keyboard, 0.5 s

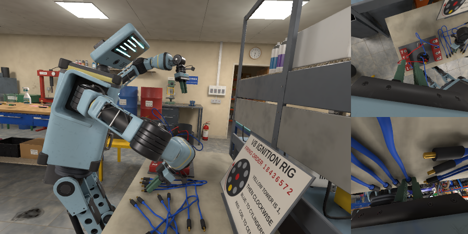R -90 439 697, -69 70 -17, 23 -1 -97, 13. L 61 13 1163, 22 96 -15, -57 0 -82, 21. Base. Camera 455, 1 16 99, 100 -5 0

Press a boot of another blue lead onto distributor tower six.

R> d32 r95 w5 i2 l8 x13
